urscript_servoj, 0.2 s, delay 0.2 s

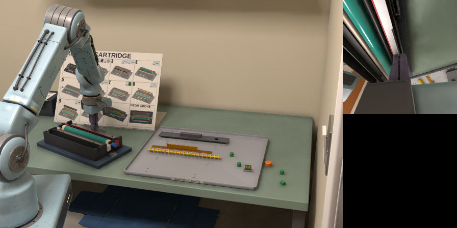R joints -62 45 16 96 -29 47 -67, 221 525 849, -1 1 -100, 63 78 0, 1. Torso joints 491. Base. Camera 447 -1078 1529, 3 93 -37, 100 -4 -2
servoj([-1.0868, 0.7939, 0.2769, 1.6719, -0.5073, 0.8277, -1.1695])
rq_move(252)
set_torso([0.491])
set_base([0.000, 0.000, 0.0000])

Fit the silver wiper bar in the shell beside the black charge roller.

servoj([-1.0880, 0.8027, 0.2752, 1.6723, -0.5077, 0.8184, -1.1649])
rq_move(255)
set_base([0.000, 0.000, 0.0001])
